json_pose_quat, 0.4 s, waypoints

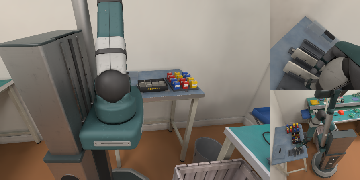R 7 470 34, -9 9 -99, 4 100 9, 5, tips 15 32 124, 15 60 125, 7 44 74. Base. Camera 144 -392 497, -4 87 -49, 100 2 -3
{"arm": {"position": [0.007, 0.470, 0.034], "rotation": [0.047, -0.019, -0.998, -0.044], "gripper": 0.005, "thumb": [0.015, 0.032, 0.124], "index": [0.015, 0.060, 0.125], "middle": [0.007, 0.044, 0.074]}, "base": [0.000, 0.000, 0.000]}

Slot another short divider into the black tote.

{"arm": {"rotation": [0.046, -0.020, -0.998, -0.044], "gripper": 0.000, "thumb": [0.015, 0.040, 0.124], "index": [0.017, 0.051, 0.126]}}
